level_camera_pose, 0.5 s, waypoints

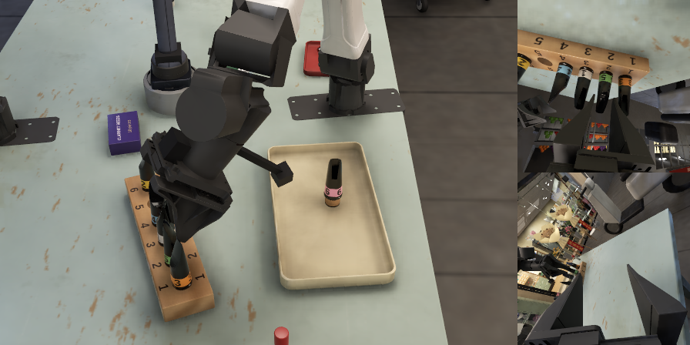R -500 559 643, 56 25 -79, -73 61 -32, 75. L -109 591 560, -63 74 -22, 33 0 -94, 29. Camera 681, -2 67 74, 100 2 0
R375640411556525421427561468075 L473648390437574478533500406029

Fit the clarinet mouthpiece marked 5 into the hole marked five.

L469653389437575478533500405018
